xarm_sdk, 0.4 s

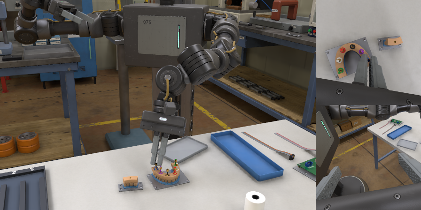R 379 -226 340, -8 90 -42, 99 13 10, 110. L 794 177 50, 46 -5 -88, 7 -99 9, 6. Camera 1464 377 480, -89 -26 -37, -28 96 0
right.set_servo_cartesian([378.6, -226.5, 339.6, 166.2, -64.4, 110.1])
right.set_gripper_position(850)
left.set_servo_cartesian([794.0, 177.4, 50.5, 173.9, -27.2, 7.0])
left.set_gripper_position(44)

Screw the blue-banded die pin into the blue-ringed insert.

right.set_servo_cartesian([378.4, -226.4, 339.6, 166.2, -64.4, 110.1])
left.set_servo_cartesian([793.9, 177.0, 50.4, 177.2, -27.7, -0.2])
left.set_gripper_position(42)
